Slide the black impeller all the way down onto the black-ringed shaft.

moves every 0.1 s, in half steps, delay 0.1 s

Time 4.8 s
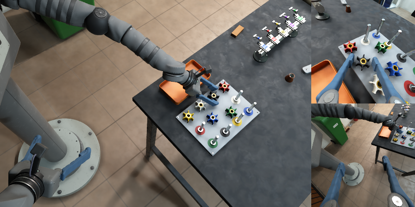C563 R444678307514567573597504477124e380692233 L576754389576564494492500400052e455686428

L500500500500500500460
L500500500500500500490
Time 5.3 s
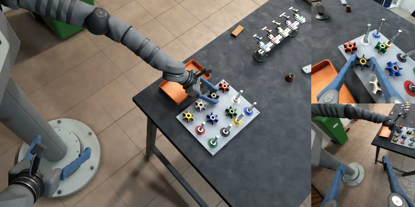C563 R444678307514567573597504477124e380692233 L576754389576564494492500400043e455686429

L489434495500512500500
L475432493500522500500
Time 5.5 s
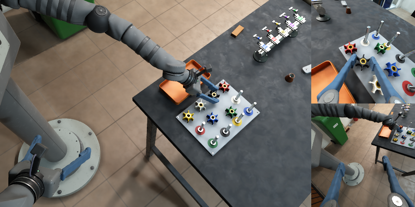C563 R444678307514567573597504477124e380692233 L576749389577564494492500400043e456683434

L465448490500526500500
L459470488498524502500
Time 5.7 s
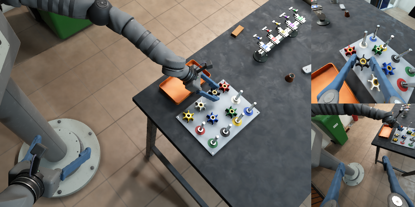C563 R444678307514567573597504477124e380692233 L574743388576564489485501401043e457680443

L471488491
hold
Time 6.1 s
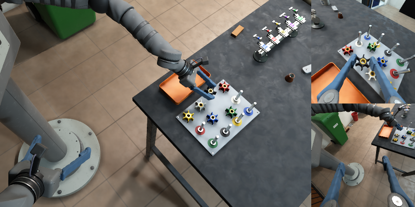C563 R444678307514567573597504477124e380692233 L569741387574564482477500403043e456679449

hold
hold
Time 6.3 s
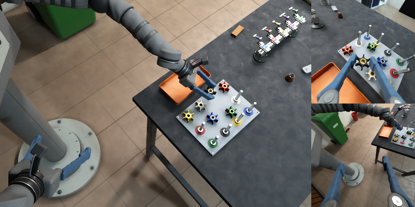C563 R444678307514567573597504477124e380692233 L569741387575564482477500403043e456679449

R517516510502502500460 L483500496500508500500
R536532520504506498460 L465500490500516500500
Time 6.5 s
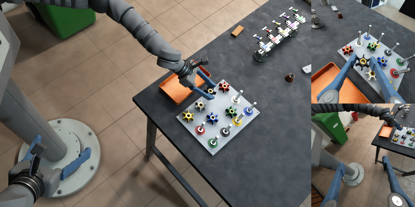C563 R444678307514567573597504477124e380692233 L569741387575564482477500403043e456679449

R560556536506510495460 L442502484500528500500
R575568546508512495500 L425504478500536500500
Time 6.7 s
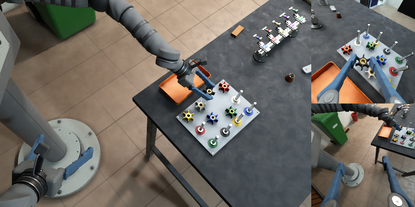C563 R448681309516566574597504476124e382696235 L566741386574564479472500404043e456679454

R586580553507514493500e531568545 L411504475500542500500e484492580
R592582555507516493460e531572551 L405502474498544500500
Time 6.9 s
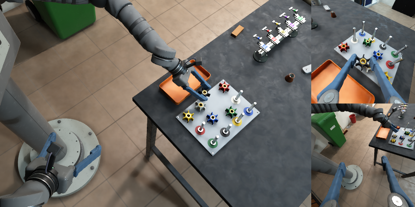C563 R454688314519564575596503473095e384701239 L559741384571564471462501408043e454679461

R594584555507516493460e530574557 L403502474498546502500
R594584555507516493460 L403502472498546502500
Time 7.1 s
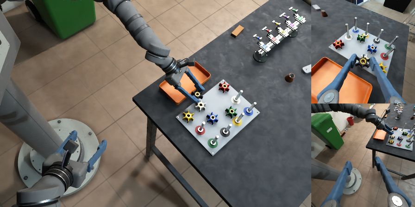C563 R462695318523562575595502469062e387707243 L551741381567564462450501413043e452678467

R594586557507516493465 L403502472500546502500
R594586557509518493500 L401502472500546500500
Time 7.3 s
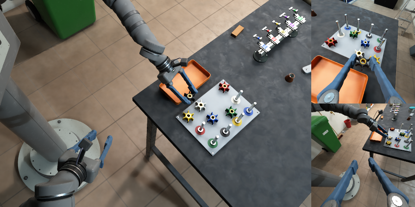C563 R470702323527559576594502465023e390713248 L543742379561564453439500421043e451677472

R594586555509518493500 L401502472500546500500
R592586555507516493500e522564576 L405504474498546502500
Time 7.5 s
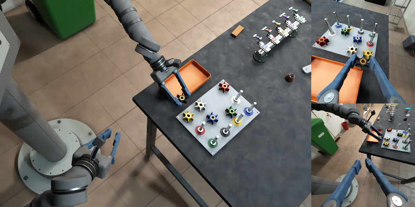C563 R478709328532557576592501461015e392718254 L534742376555564446429501429043e449675475

R590584553507516493500 L415510477498542502500
R586580551507516493500 L432520481498536502500e501478508
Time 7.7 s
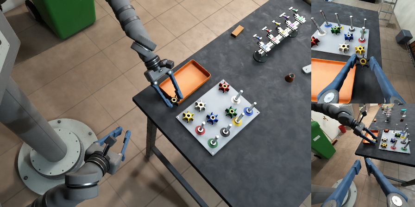C563 R486717333536554576590501457015e394723261 L526743374547564439421500439043e449673478

R571566541506514495500 L452544487500524500500
R553550531504510496500 L471562491
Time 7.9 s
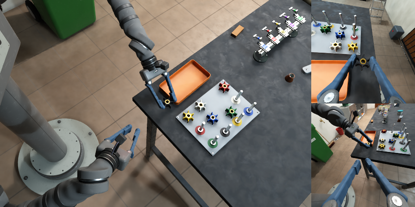C563 R493723338540552576588501453015e396727267 L520745372540564435415500448043e449672478

R532528517 L485564495
R515514507 L494550499
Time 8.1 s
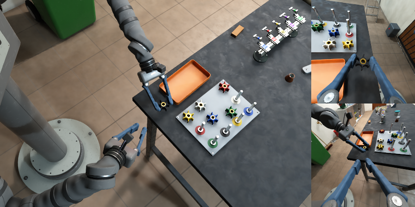C563 R497727341542550575587500451015e397729270 L518750372538564433413500450043e449675477

L500534500500500500500
R500502500500502500500 L500526502
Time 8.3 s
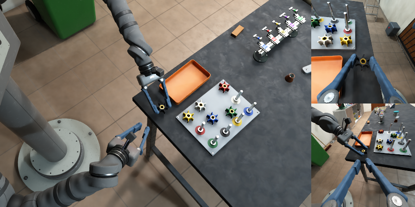C563 R498728341543550575587500451015e397729270 L518754371538564433413500451043e449677476

L502516502
hold
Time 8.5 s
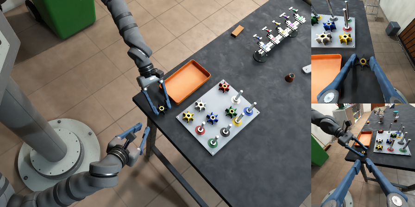C563 R498728341543550575587500450015e396729270 L518757372538564433413500451043e449678476

hold
hold
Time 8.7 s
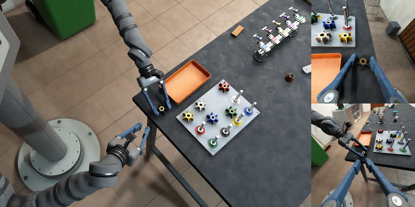C563 R498728341543550575587500450015e396729270 L518757372538564433413500451043e449678475

L500500500500500500517
hold
hold
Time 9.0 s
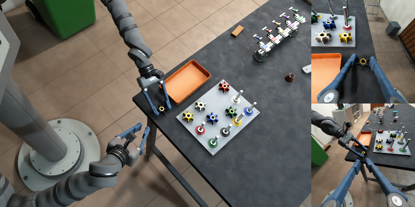C563 R498728341543550575586500450015e396729270 L518757372538564433413500451043e449678475

hold
hold
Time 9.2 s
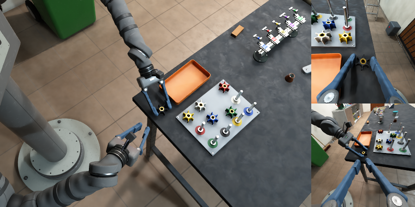C563 R498728341543550575587500450015e396729270 L518757372538564433413500451060e449679475

hold
L500496500
L498478504
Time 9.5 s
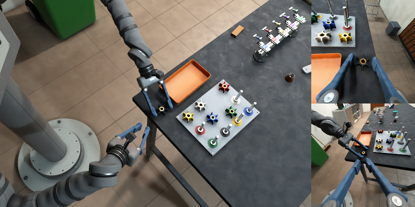C563 R498728341543550575587500450015e396729270 L518757372538564433413500451060e449678475

L495456509
L486428524
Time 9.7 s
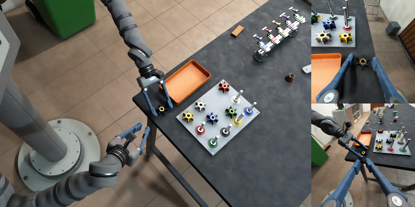C563 R498728341543550575587500450015e396729270 L518755372538564433413500451060e448677477

R500502502 L478414538e482442556
R507512513 L466416562e468438576
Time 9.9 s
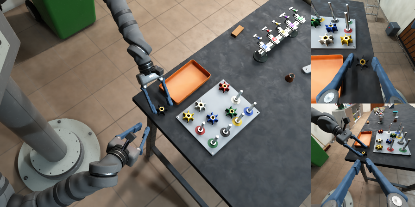C563 R498728341543550575587500450015e396729270 L517749374538564433413500450060e447672481

R515524527 L454428581
R527542543 L447436594
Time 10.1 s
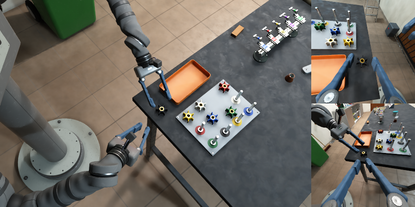C563 R499729342543550575587500450015e397730272 L514741379539564434413501450060e443667488

R536556557 L444440596
R541568568 L445442592
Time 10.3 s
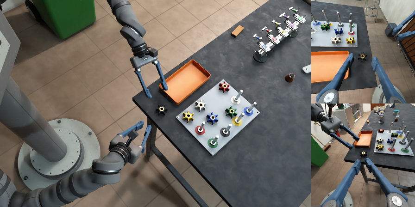C563 R501733346543550575587500450015e399731275 L509736388539564434413501450060e437664497

R544570572e525522570 L449448588
R541570570 L459458571
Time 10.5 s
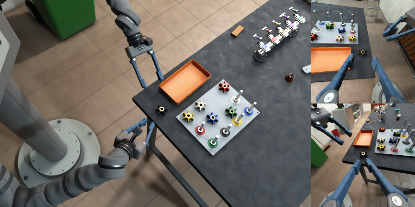C563 R505739352543550575587500450015e401733281 L505731395539564434413500450060e431661504

R539564564 L469468551
R531552551 L481484528
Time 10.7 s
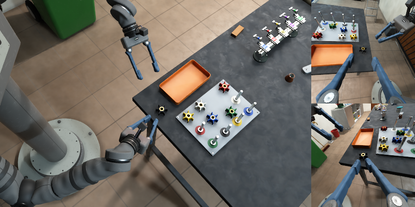C563 R508745358543550575587500450015e403734287 L501727402539564434413500450060e426659508

R524538538 L491492513
R512522521
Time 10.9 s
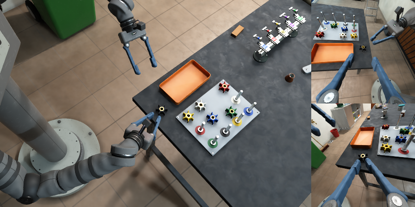C563 R511749363543550575587500450015e405735290 L499726404538564433413500450060e424659510

R507510509
hold
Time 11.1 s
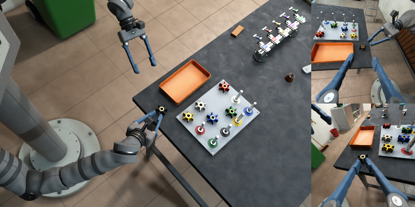C563 R512751364543550575587500450015e405735291 L499726404538564433413500451060e424659510

hold
hold
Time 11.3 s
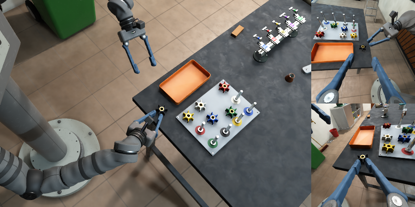C563 R512751365543550575587500450015e405735292 L499726404538564433413500451060e424659510

R503512508500500500495
R508522515
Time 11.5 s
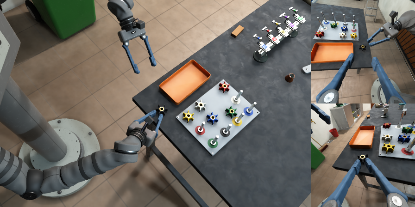C563 R512752365543550575587500450015e405735292 L499726404538564433413500451060e424659510

R510528521
R510524519
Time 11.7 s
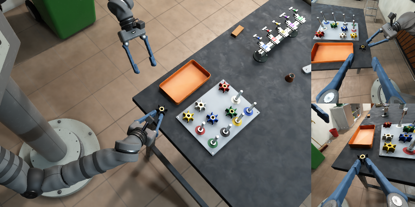C563 R513754367543550575587500450010e406735293 L499726404538564433413500451060e424659510

R508518515
R507510513
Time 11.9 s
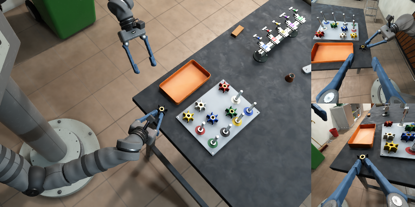C563 R513756368543550575587500450010e406735295 L499726404538564433413500451060e424659510

R507506513
R507504511
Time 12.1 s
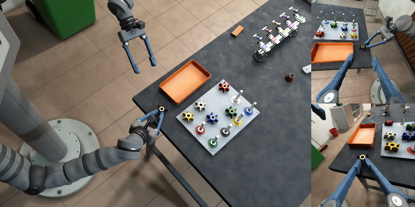C563 R514757369543550575587500450010e407735296 L499726404538564433413500451060e424659510

R505504508
hold
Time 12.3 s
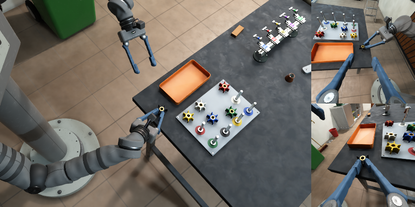C563 R515757370543550575587500450010e407735297 L499726404538564433413500451060e424659510

hold
R500502500500500500495
R500502500500500500490
hold
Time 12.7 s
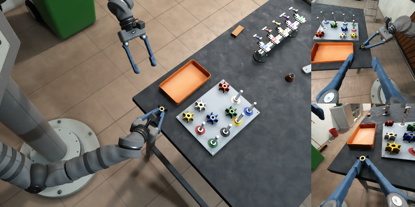C563 R515757370543550575587500450010e407735297 L499726404538564433413500451060e424659510

hold
hold
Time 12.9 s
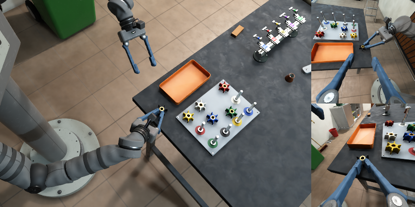C563 R515757370543550575587500450003e407735297 L499726404538564433413500451060e424659510

hold
R500496500
R500478500e502500502
